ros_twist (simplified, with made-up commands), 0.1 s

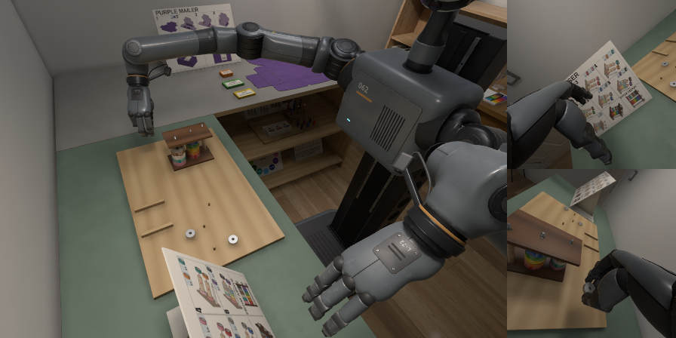R 680 -383 119, 1 0 -100, 34 94 0, 18, tips 16 28 124, 25 63 125, 6 62 124, -14 42 57. L 498 322 269, 0 0 -100, -100 0 0, 96, tips 17 13 122, 29 -106 123, 6 -107 125, -18 -107 121. Base. Camera 707 388 660, -34 -62 -71, -90 44 5

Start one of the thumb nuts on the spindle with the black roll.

right_twist: {linear: {x: -0.074, y: 0.107, z: 0.112}, angular: {x: 0.00, y: 0.04, z: 1.24}}
right_gripper: {position: 0.003}
right_thumb: {thumb_x: 0.000, thumb_y: 0.000, thumb_z: 0.000}
right_index: {index_x: 0.000, index_y: 0.000, index_z: 0.000}
right_middle: {middle_x: 0.000, middle_y: 0.000, middle_z: 0.000}
right_ring: {ring_x: 0.000, ring_y: 0.000, ring_z: 0.000}
left_twist: {linear: {x: 0.000, y: 0.000, z: 0.000}, angular: {x: 0.00, y: 0.00, z: 0.00}}
left_gripper: {position: 0.096}
left_thumb: {thumb_x: 0.000, thumb_y: 0.000, thumb_z: 0.000}
left_index: {index_x: 0.000, index_y: 0.000, index_z: 0.000}
left_middle: {middle_x: 0.000, middle_y: 0.000, middle_z: 0.000}
left_ring: {ring_x: 0.000, ring_y: 0.000, ring_z: 0.000}
cmd_vel: {linear: {x: 0.000, y: 0.000}, angular: {z: 0.00}}
